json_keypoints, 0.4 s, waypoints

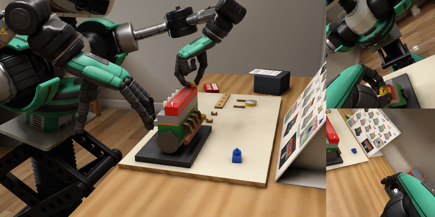R 459 -398 1027, 0 1 -100, 87 50 1, 96, tips 15 -12 123, 21 106 124, 4 106 125, -13 107 122, -28 104 102. L 469 41 980, 0 -2 -100, 97 26 -1, 13, tips 27 -35 123, 23 -67 126, 5 -57 124, -10 -43 56, -22 -42 51. Base. Camera 758 -907 1256, -35 87 -34, 93 36 -6
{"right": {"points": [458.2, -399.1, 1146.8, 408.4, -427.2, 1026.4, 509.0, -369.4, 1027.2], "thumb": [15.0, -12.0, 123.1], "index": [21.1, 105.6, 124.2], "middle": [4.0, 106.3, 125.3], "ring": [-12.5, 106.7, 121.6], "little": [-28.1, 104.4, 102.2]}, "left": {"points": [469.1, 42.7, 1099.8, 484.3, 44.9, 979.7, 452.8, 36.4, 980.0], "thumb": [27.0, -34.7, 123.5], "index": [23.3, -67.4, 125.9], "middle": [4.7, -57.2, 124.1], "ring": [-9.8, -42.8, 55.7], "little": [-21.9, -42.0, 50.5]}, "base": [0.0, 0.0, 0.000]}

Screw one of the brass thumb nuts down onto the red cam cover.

{"right": {"points": [457.9, -398.5, 1147.1, 408.2, -426.6, 1026.7, 508.8, -368.9, 1027.5], "thumb": [14.9, -12.0, 123.1]}, "left": {"points": [470.0, 42.7, 1100.4, 479.5, 42.8, 980.3, 459.2, 40.1, 980.5], "thumb": [18.1, -58.4, 113.4], "index": [22.2, -50.2, 121.2], "middle": [5.3, -49.0, 119.5], "ring": [-9.9, -43.0, 55.6], "little": [-21.2, -41.2, 50.8]}, "base": [-0.1, 0.0, 0.000]}
